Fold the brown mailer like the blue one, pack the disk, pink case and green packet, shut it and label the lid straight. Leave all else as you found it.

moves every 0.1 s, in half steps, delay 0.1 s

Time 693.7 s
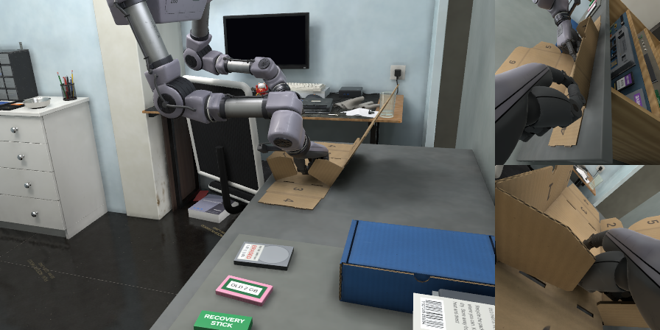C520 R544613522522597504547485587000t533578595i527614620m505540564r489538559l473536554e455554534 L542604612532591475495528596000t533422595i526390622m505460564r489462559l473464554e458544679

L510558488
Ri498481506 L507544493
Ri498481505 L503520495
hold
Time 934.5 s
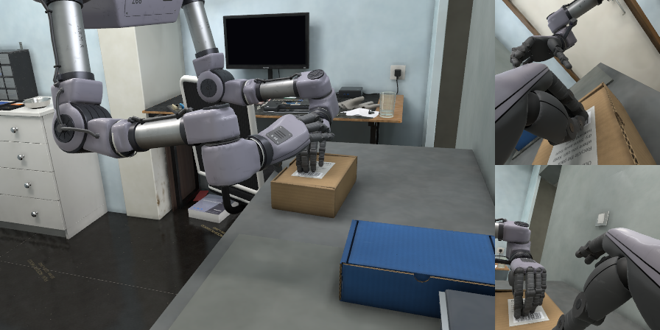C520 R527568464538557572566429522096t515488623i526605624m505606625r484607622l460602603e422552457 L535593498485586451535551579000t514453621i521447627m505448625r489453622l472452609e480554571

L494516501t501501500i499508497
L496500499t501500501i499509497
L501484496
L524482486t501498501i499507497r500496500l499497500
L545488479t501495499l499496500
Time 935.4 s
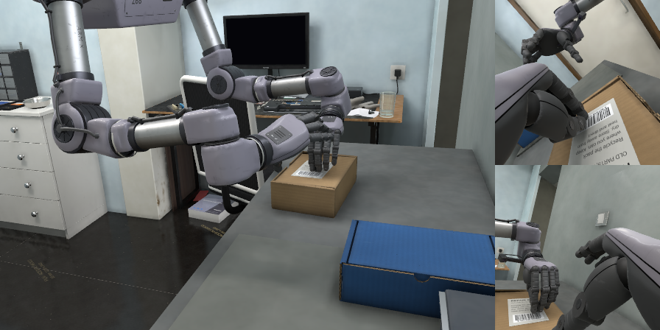C520 R526568464538558572567429522096t515488623i526605624m505606625r484607622l460602603e421552457 L542593494485586452534550579000t515453622i521446626m505449626r489449622l471448609e488551567

L496522503t501497499i499512496r500504500l501503500
Lt500501500i499511496m500505498
hold
Lm500505499
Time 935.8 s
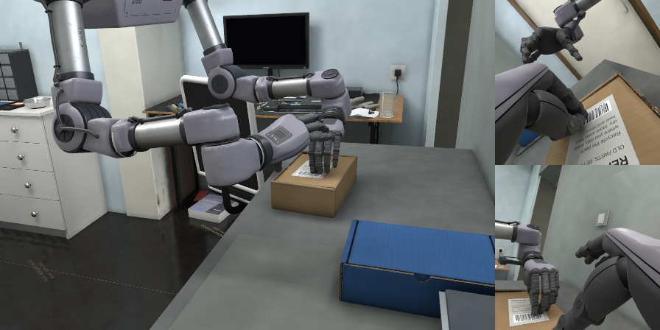C520 R527568464538558572567429522096t515488623i526605624m505606625r484607622l460602603e422552457 L542593494485586451535551579000t515451621i521445627m505448625r489452622l471451610e488551567

hold
hold
L498502498
L502486502
L514482522i499510497
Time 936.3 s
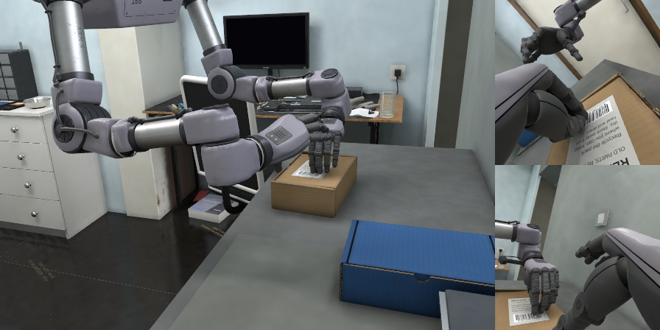C520 R526568463538558572567429522096t515488623i526605624m505606625r484607622l460602603e422552457 L542592494485586452534550579000t515454622i521447626m505450626r489453622l472451609e488551567

L525488545t501496499i499507497m500502498r500496500l499497500
L521504545t501495499m500502498
L513516530t502493498i499507497m500503498
L502524514t502491497i499507497
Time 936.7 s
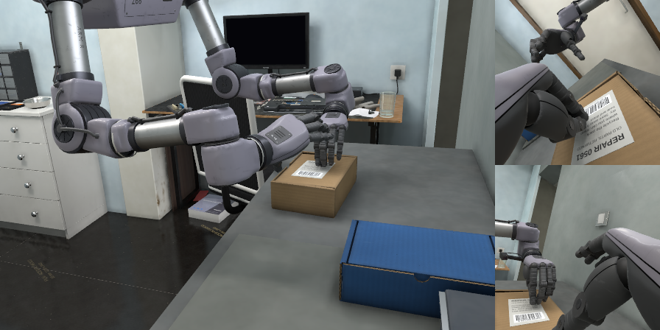C520 R526568464538558572567429522096t515488623i526605624m505606625r484607622l460602603e422552457 L546592502485587452534550580000t514455623i521449626m505450625r489449622l471449609e492551573

L497526507
L494526503t502492497
L494520501t501499500r500504500l501503500
L496504499t501500501
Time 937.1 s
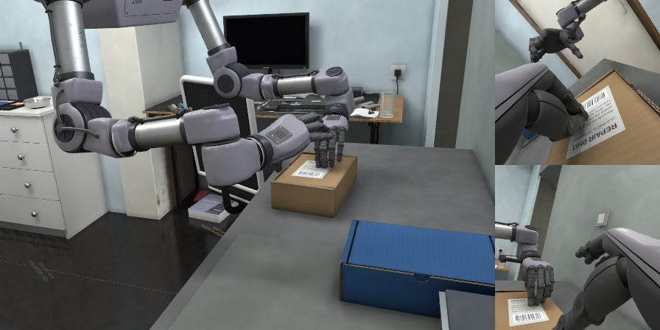C520 R527568464538558572566429522096t515488623i526605624m505606625r484607622l460602603e422552457 L547593503485586451535551579000t514452622i521447626m505448626r489450622l471449610e492551574

L493488497
L477484508t502499500i499506498m500503499r500497500l499498500
L461490520t502498499i500504498
L461506520t502497499i500503499
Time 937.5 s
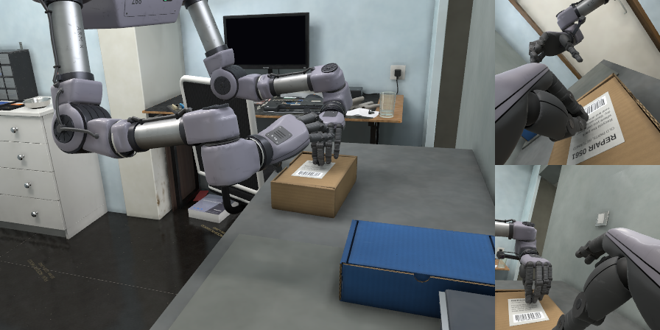C520 R527568464538558572567429522096t515488623i526605624m505606625r484607622l460602603e422552457 L542591505485587452534550580000t514456623i521449626m505450626r489450622l471449610e487553576

L474518512t502495498i500504498
L487524506t502493498i500505498m500502499
L492524503t502492497i499507497m500503498
L492524503t503490496i499508496m500504497
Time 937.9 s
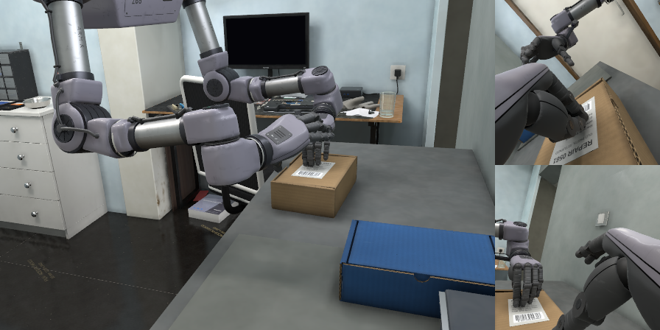C520 R527568464538557572566428522096t515488623i526605624m505606625r484607622l460602603e422552457 L539593507486586452535550579000t514453622i521448626m505448626r489449622l471448610e484554578

Lt502492496m500505497
L492520499t502496499i499510497m500506498r500504500l501503500
Lt502500500i499508497m500505498
Lt502499501
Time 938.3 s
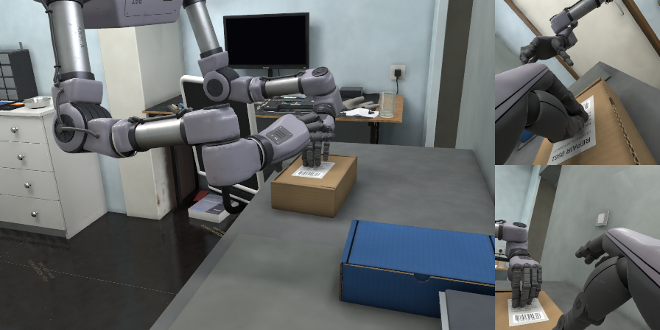C520 R527568464538557572566428522096t515488623i526605624m505606625r484607622l460602603e422552457 L539593507486586451535550579000t513452621i521447626m505448626r489452622l471450610e484554578

hold
L492516499
L493500495
L497484496
L511482518i499507497m500504498r500496500l499497500
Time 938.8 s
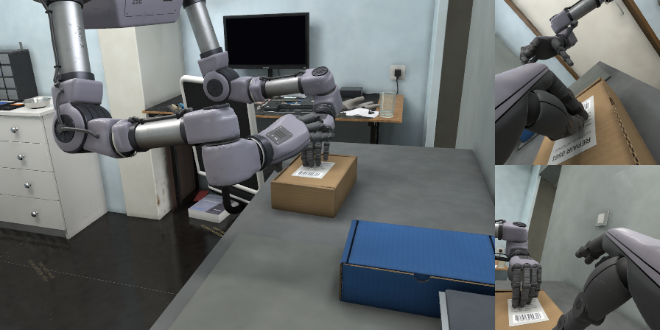C520 R527568464538558572567429522096t515488623i526605624m505606625r484607622l460602603e421552457 L538593507485586452534550579000t514454623i521447626m505448626r489453622l472451610e483555578

L527488544t502497499
L523504545t502496498
L513516528t502493497i499508497m500504498
L502524512t502492497i499509497
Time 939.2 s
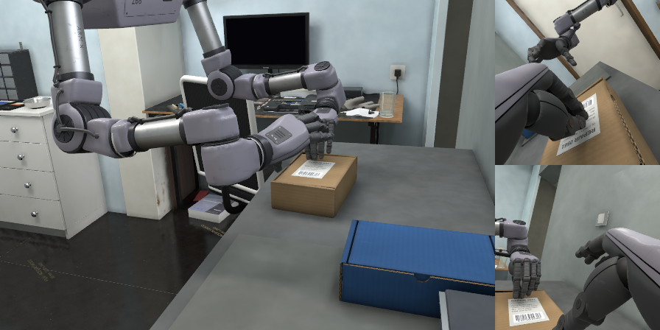C520 R527568464538557572567429522096t515488623i526605624m505606625r484607622l460602603e421552457 L542591514485587452534550580000t514454623i521447626m505449626r489449622l471448610e487554585

L499526506t502491497i499510497m500505498
L497520505t502495499i499509497m500504498
L494516501t501500500i499511496r500504500l501503500
L498500498
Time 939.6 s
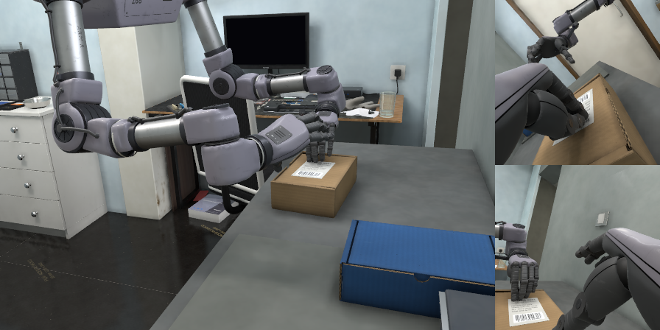C520 R527568464538558572567429522096t515488623i526605624m505606625r484607622l460602603e422552457 L543593515485586451535551579000t514451622i521445627m505447626r489449622l471448610e487554586

L503484493
L524482486t502499500i499508497m500504498r500497500l499497499
L545488479t502496498
L542504483t502494498i499507497m500504498l499497500
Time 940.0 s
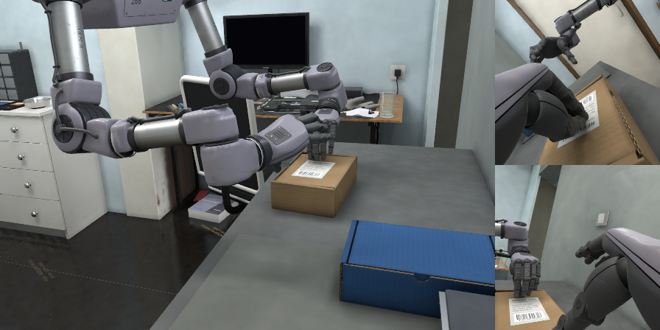C520 R526568464538558572567429522096t515488623i526605624m505606625r484607622l460602603e421552457 L546591513485586452534550579000t514454623i521448626m505449626r489451622l471450609e492552583

L523514490t502493498i499508497
L506524497t502492498i499509497
L498524500t502492497
L494522503t502493497i499512495m500505497
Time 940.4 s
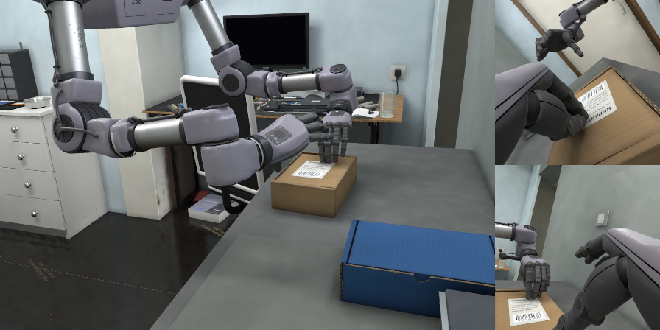C520 R527568464538558572567429522096t515488623i526605624m505606625r484607622l460602603e421552457 L551593511485586452535550579000t515451622i521445627m505448626r489449622l471448609e496551581

Lt501499500i499512496m500506498r500504500l501504500
Lt501501501
hold
Lm500506498
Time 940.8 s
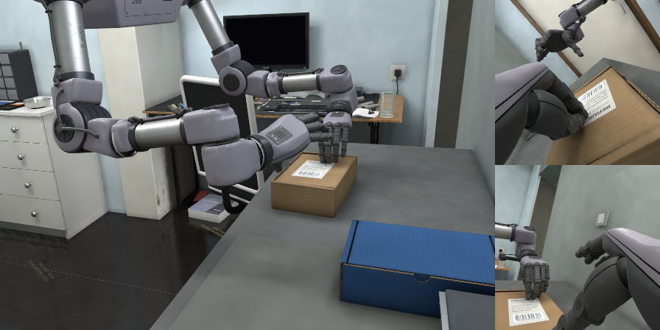C520 R527568464538558572567429522096t515488623i526605624m505606625r484607622l460602603e422552457 L551593511485586451535551579000t515451622i521445627m505447626r489452622l472451609e495551581

Lt501501500i499511496
L494518501
L496502501
L498482502t501501501i499510497m500504499r500499500
L504462510t500514504i500495501m500490502r499486504l497487503
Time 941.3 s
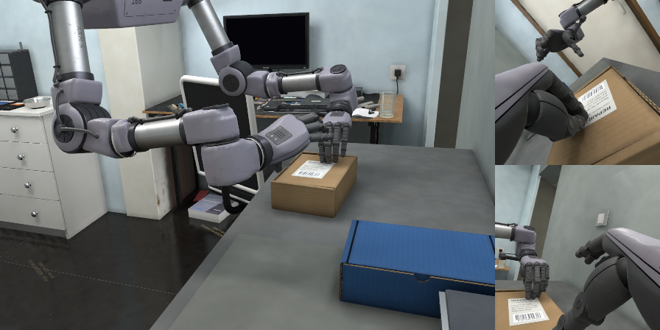C520 R526568463538558572567429522096t515488623i526605624m505606625r484607622l460602603e422552457 L550592511485586452534550579000t514454623i521447626m505449626r489453622l472452609e495551581

L509450521t499538504i503467503m500470504r497463505l493465501
L519446542t498550501i504453500m500452500r496452501l491455495
L524444561t501543497r496459496l493467493
L530444572i502477495r498477495l496484494
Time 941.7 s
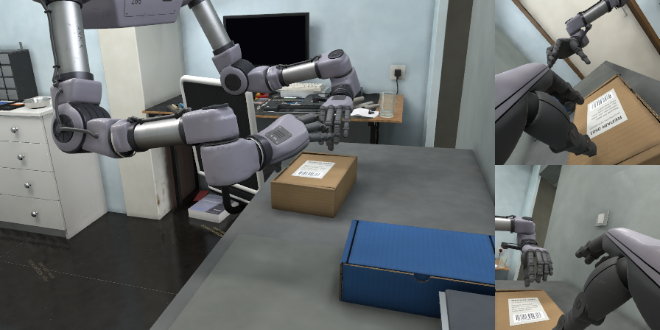C520 R526568463538558572567429522096t515488623i526605624m505606625r484607622l460602603e421552457 L554580520485587452534550580083t513502626i525405627m505404628r485404625l462407607e498550590

L530444574m500489497r499490497l498491496
L528444573l499495498
L527446571m500496499
L530446572l500499500
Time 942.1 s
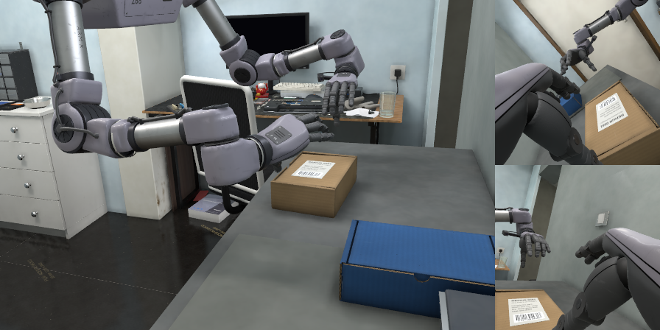C520 R526568464538558572567429522096t515488623i526605624m505606625r484607622l460602603e421552457 L560568535485587452534550580096t515512623i526397625m505394625r484394622l460399603e504544606

L529448568
L517468542
L504490514
hold
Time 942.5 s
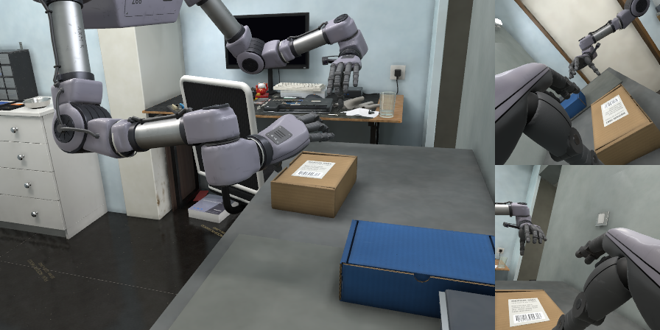C520 R526568464538558572567429522096t515488623i526605624m505606625r484607622l460602603e422552457 L564561545485587452534550580096t515512623i526397625m505394625r484394622l461399604e508539615

hold
hold
hold
hold
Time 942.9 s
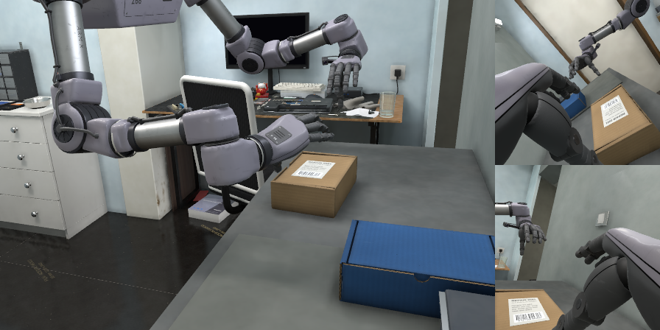C520 R526568464538558572567429522096t515488623i526605624m505606625r484607622l460602603e422552457 L564561545485587452534550580096t515512623i526397625m505394625r484394622l461400604e508539615

hold
hold
hold
hold
